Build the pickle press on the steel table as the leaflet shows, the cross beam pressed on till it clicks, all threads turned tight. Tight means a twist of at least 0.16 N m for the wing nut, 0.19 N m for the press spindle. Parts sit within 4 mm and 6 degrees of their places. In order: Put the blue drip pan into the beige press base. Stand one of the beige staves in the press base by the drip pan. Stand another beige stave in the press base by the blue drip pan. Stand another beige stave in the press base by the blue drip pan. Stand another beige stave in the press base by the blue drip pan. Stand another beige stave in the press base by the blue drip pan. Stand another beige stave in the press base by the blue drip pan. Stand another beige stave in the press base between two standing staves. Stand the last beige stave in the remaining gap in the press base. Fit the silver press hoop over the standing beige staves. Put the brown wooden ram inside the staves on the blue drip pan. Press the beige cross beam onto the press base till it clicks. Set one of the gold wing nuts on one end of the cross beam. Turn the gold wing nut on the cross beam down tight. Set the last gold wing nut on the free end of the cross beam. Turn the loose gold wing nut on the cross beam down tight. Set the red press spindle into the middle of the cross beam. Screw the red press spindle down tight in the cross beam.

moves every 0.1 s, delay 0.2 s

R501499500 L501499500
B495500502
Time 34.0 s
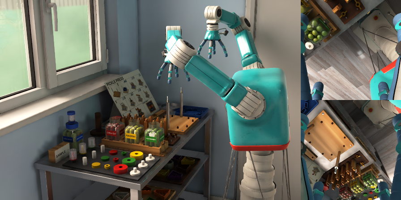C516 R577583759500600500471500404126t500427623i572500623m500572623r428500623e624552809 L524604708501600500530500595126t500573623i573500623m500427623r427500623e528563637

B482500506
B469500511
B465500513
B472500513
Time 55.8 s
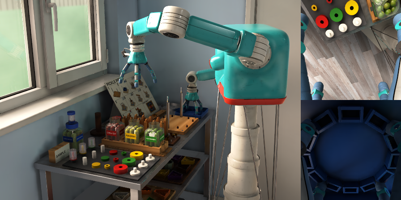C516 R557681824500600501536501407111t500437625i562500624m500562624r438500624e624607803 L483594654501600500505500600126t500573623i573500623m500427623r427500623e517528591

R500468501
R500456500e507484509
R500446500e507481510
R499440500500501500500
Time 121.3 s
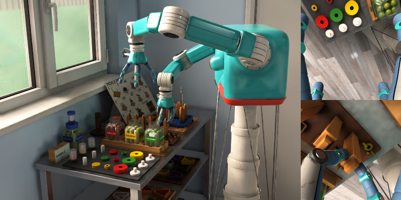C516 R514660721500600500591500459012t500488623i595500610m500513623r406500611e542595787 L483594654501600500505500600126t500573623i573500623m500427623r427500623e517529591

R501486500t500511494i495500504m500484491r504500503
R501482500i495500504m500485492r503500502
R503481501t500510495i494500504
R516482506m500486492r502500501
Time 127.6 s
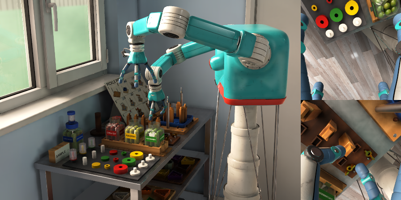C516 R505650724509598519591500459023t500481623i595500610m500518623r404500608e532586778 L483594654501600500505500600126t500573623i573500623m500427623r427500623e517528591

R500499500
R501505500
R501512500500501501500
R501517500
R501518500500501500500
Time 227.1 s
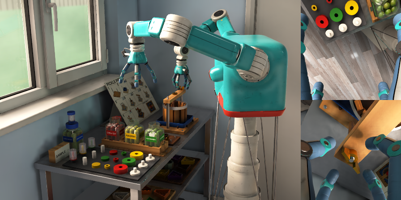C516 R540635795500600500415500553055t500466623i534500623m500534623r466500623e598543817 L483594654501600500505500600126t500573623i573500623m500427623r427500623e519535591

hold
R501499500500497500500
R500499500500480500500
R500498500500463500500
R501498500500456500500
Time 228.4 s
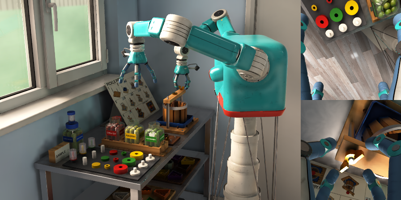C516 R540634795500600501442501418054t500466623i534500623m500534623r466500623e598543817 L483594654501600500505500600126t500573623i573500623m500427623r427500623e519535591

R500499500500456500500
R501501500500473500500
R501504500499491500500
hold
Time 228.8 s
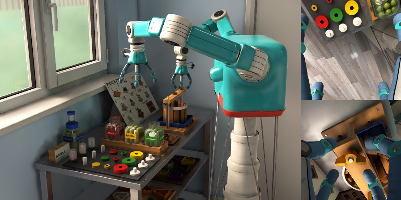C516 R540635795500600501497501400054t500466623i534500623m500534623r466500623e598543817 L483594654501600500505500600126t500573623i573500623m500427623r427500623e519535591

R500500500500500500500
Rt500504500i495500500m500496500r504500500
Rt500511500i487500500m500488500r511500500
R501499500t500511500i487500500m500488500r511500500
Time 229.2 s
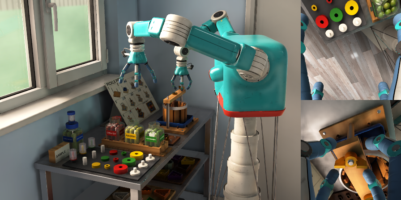C516 R540636795500600500498500400053t500467623i533500623m500533623r467500623e598544817 L483594654501600500505500600126t500573623i573500623m500427623r427500623e519535591

Rt500512500i487500500m500488500r512500500
Rt500512500i487500499m500487499r512500500
Rt500511500i494500499m500488500r512500500
Rt500505500i494500500m500494500r505500500
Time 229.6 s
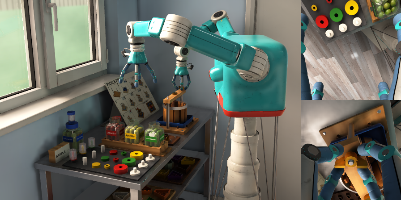C516 R540636795500600500498500400024t500482623i518500624m500519623r480500623e598544817 L483594654501600500505500600126t500573623i573500623m500427623r427500623e519535591

Rt500501500i496500500m500497500r506500500
Rt500508495i488500494m500488493r511500494
Rt500517490i478500486m500477485r522500486
R501499500500503500500t500521486i471500478m500470478r529500478
R500498500500520500500
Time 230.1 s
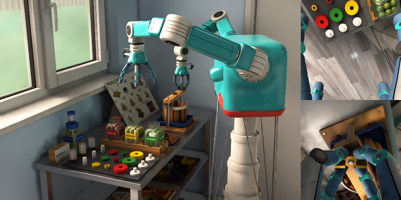C516 R540636795500600500498500400013t500487623i513500623m500514623r486500623e598544817 L483594654501600500505500600126t500573623i573500623m500427623r427500623e519535591

R500498499500538500500i473500480m500470478r529500479
R500498500501546501500
R500498500501548501500
R500498500500548500500
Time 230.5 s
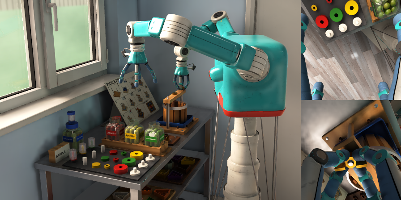C516 R540636795500600500461500408010t500488622i511500622m500513622r487500622e598545818 L483594654501600500505500600126t500573623i573500623m500427623r427500623e519535591

R500498501500548500500
R501498501500548501500
R501498501501549501500
R501498501501548500500
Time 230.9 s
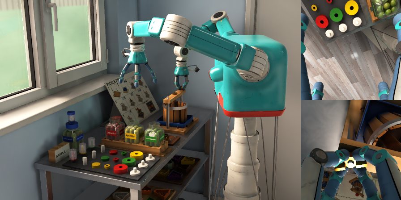C516 R540636795500600500410500457010t500488622i512500622m500513622r487500622e597545817 L483594654501600500505500600126t500573623i573500623m500427623r427500623e519535591

R501497501500548500500
R501497501500548501500
R501498501501548501500
R501497501501548500500
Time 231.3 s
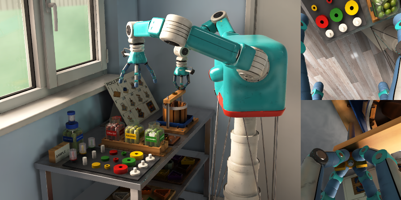C516 R540636795500600500404500528010t500488622i512500622m500513622r487500622e597545818 L483594654501600500505500600126t500573623i573500623m500427623r427500623e519535591

R501497501500546500500
R501498501500529500500
hold
R501497501500503500500
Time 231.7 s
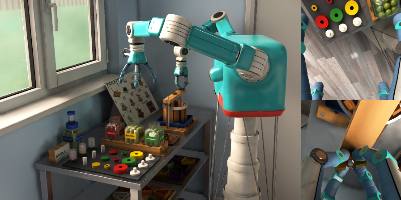C516 R540636795500600500441500581010t500488622i512500622m500512622r487500622e597545818 L483594654501600500505500600126t500573623i573500623m500427623r427500623e519535591

hold
hold
R501497501501509501500
R501498501501515501500
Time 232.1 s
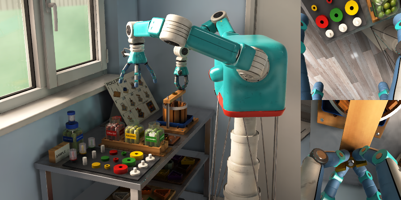C516 R540636795500600499443501582010t500489622i512500622m500512622r487500622e597545818 L483594654501600500505500600126t500573623i573500623m500427623r427500623e519535591

R501498501501512500500
Ri472500479m499472479
hold
hold
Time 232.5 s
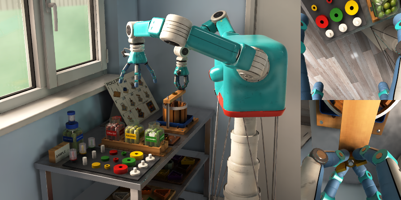C516 R540636795500600500451500587010t500488622i513500623m500512622r487500622e597545818 L483594654501600500505500600126t500573623i573500623m500427623r427500623e519535591

hold
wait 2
Re502502502
hold
hold
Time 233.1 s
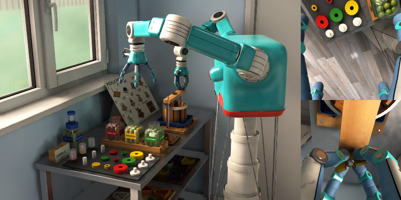C516 R540636795500600500451500587010t500488622i513500623m500512622r487500622e598545818 L483594654501600500505500600126t500573623i573500623m500427623r427500623e519535591

hold
Re502502501
hold
hold
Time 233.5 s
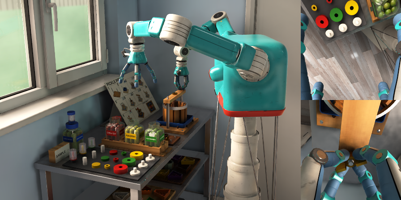C516 R540636795500600500450500587010t500488622i513500623m500512622r487500622e598546818 L483594654501600500505500600126t500573623i573500623m500427623r427500623e519535591

hold
hold
hold
Re502502502
hold
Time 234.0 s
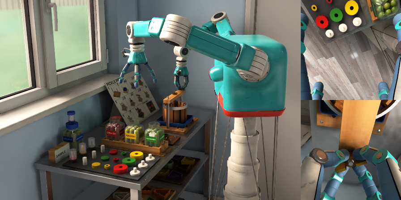C516 R540636795500600500450500587010t500488622i513500623m500512622r487500622e598546818 L483594654501600500505500600126t500573623i573500623m500427623r427500623e519535591

R501498500
hold
hold
Rt500519488i471499478m500473480r528499479e502502502
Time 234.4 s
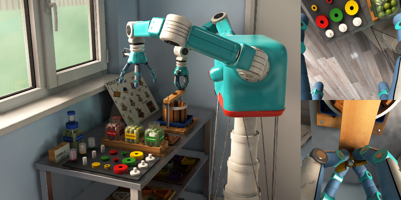C516 R540636795500600500450500587010t500488622i513500623m500512622r487500622e598547819 L483594654501600500505500600126t500573623i573500623m500427623r427500623e519535591

hold
hold
hold
hold
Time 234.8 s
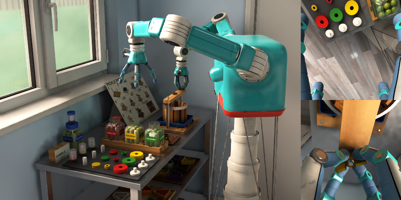C516 R540636795500600500450500587010t500488622i513500622m500512622r487500622e599547819 L483594654501600500505500600126t500573623i573500623m500427623r427500623e519535591

hold
R501497500500499500500t500511494i482499489m500483490r517499490
R501497500500493500500t500501499i498500499m500498499r502500499
R501495500500495500500t500499500i501500500m500501500r499500500
R501492500t500498500i503500500m500502500r497500500
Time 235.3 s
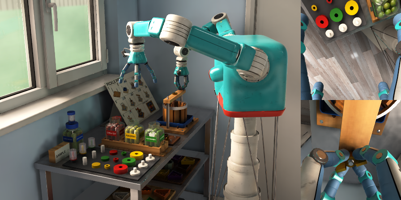C516 R540636795500600500446500584011t500488622i513500623m500512622r487500622e599547819 L483594654501600500505500600126t500573623i573500623m500427623r427500623e519535591

R501485500t500497500i503500500m500503500r496500500
R500478496500500500500t500501499i498500499m500499499r501500499
R495478480500492500500t500493500i506500499m500507500r494500499
R490482461500484500500t500490501i509500500m500510501r491500500
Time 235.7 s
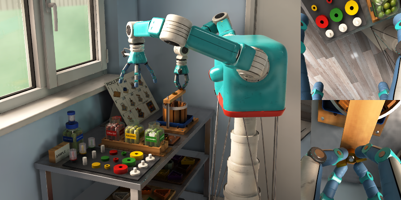C516 R540632795500600500443500582017t500485623i517500623m500515623r483500623e601546818 L483594654501600500505500600126t500573623i573500623m500427623r427500623e519535591

R486491448500477500500
R484498442500474500500m500506500
R484503440499473500500t500498500m500503500
R484505439499473500500e435516488
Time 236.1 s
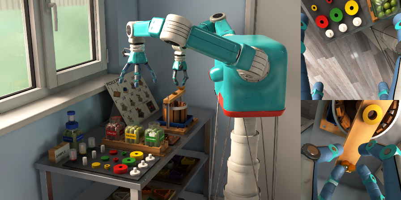C516 R535626777500600501423500564034t500476623i524500623m500524623r476500623e586550819 L483594654501600500505500600126t500573623i573500623m500427623r427500623e519535591

R485505439500473500500
R485505440500473500500
R485506440499473500500
R485507441499474500500
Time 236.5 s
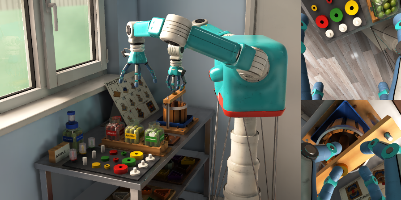C516 R528629751500600501404500528037t500475623i526500623m500525623r474500623e557557811 L483594654501600500505500600126t500573623i573500623m500427623r427500623e519535591

R486512441500474500500e446516454
R486518443500475500500
R488528449499477500500
R490538456499480501500
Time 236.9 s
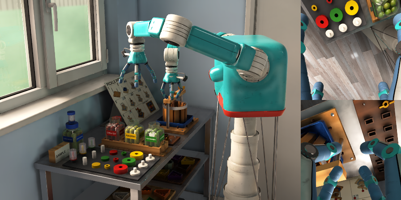C516 R521634725500600501401501488037t500475623i526500623m500525623r474500623e533565791 L483594654501600500505500600126t500573623i573500623m500427623r427500623e519535591

R493547467500485501500
R495552476500489500500
R498550486499493500500e496531481
R500542495
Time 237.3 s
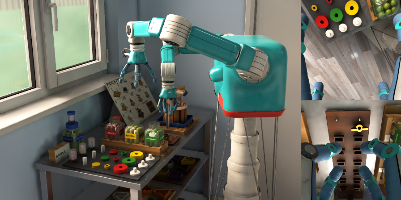C516 R517652708500600501407501462037t500475623i526500623m500525623r474500623e524580775 L483594654501600500505500600126t500573623i573500623m500427623r427500623e519535591

R501529499
R501517500
R500507500500500501500
hold
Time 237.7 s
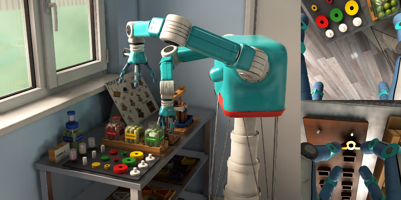C516 R516669705500600500409500458037t500475623i526500623m500525623r474500623e525588772 L483594654501600500505500600126t500573623i573500623m500427623r427500623e519535591

hold
hold
R500505501t500504500i495500500m500496500r504500500
R500512502t500505500m500495500
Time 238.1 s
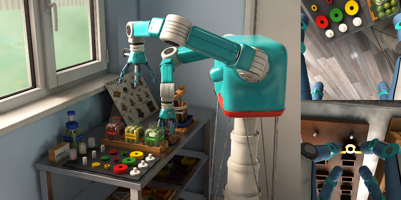C516 R516670705500600500409500458037t500475623i526500623m500525623r474500623e525589772 L483594654501600500505500600126t500573623i573500623m500427623r427500623e519535591

R501514501t500505500i495500500m500495500r505500500
R501511500t500505500i494500500m500495500r505500500
R501506500t500504500m500495500r505500500
Rt500502499i497500499m500497499r502500499
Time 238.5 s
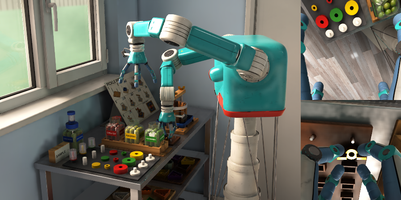C516 R516676705500600500409500458026t500480623i520500623m500520623r479500623e526592771 L483594654501600500505500600126t500573623i573500623m500427623r427500623e519535591

R500499500t500505498i492500497m500492497r507500497
Rt500502499i497500499m500497499r502500499
Rt500504498i494500497m500494497r506500498
Rt500502501i498500501m500498501r501500501
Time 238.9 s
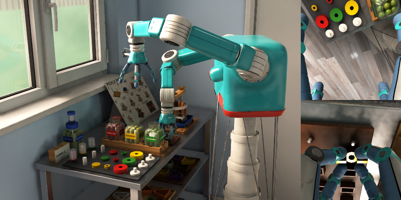C516 R516676706500600500409500458015t500485622i514500622m500514622r485500621e526593771 L483594654501600500505500600126t500573623i573500623m500427623r427500623e519535591

Rm500499502r501500502
Rt500501502i499500502m500499502r501500502
Rt500503501i497500501m500497501r503500501
Rt500504500m500496500r505500500
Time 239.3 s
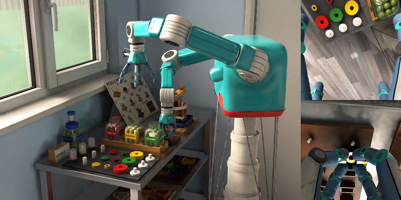C516 R516676706500600500409500458012t500487623i512500623m500513623r486500623e526593771 L483594654501600500505500600126t500573623i573500623m500427623r427500623e519535591

Rt500501499i498500499m500498499r502500499
R501499500t500503497i494500496m500493496r506500496
Rt500506496i490500494m500490494r508500495
Ri491500495m500491495
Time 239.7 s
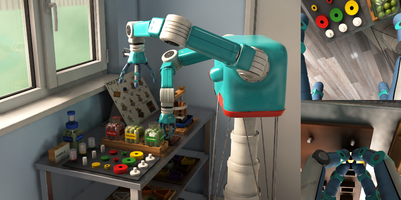C516 R516676706500600500409500458008t500489622i510500623m500511623r489500622e526593771 L483594654501600500505500600126t500573623i573500623m500427623r427500623e519535591

Rt500504498
hold
hold
R501490500
R501480501
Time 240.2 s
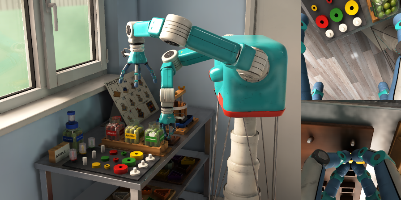C516 R516676706500600500409500458006t500491622i510500623m500510623r489500622e526593771 L483594654501600500505500600126t500573623i573500623m500427623r427500623e519535591

R500469506
R501462513
R501455523500499500500e505465526
R502452532
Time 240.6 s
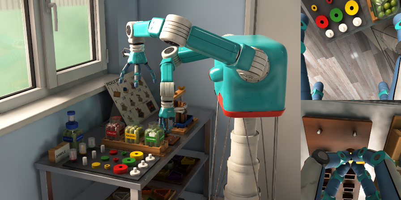C516 R516664708500600500409500458006t500491622i510500623m500510623r489500622e526585776 L483594654501600500505500600126t500573623i573500623m500427623r427500623e519535591

R503451538500499499500
R504453541500498499500
R503454543
R503457543500499500500
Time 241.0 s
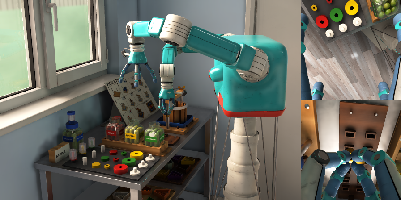C516 R517644724500600500410500456006t500491622i510500623m500510623r489500622e534569792 L483594654501600500505500600126t500573623i573500623m500427623r427500623e519535591

R503461542500499500500
R503468538501498500500
R503481529
R502495518
